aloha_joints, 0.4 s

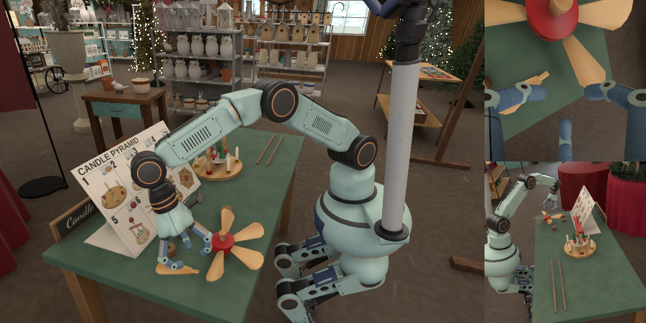R joints -32 43 63 10 79 -85, 436 353 89, -35 10 -93, -36 90 23, 54, tips 0 -34 136, 30 17 137, -30 17 136. Torso joints 139. Base. Camera 292 836 624, 4 -88 -47, -100 -6 2
[-0.553, 0.748, 1.100, 0.168, 1.376, -1.480, 0.38, 0.000, -0.034, 0.136, 0.030, 0.017, 0.137, -0.030, 0.017, 0.136, 0.139, 0.000, 0.000, 0.000]

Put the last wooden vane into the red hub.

[-0.548, 0.747, 1.103, 0.094, 1.299, -1.174, 0.38, 0.000, -0.034, 0.136, 0.031, 0.018, 0.136, -0.030, 0.017, 0.136, 0.139, 0.000, 0.000, 0.000]
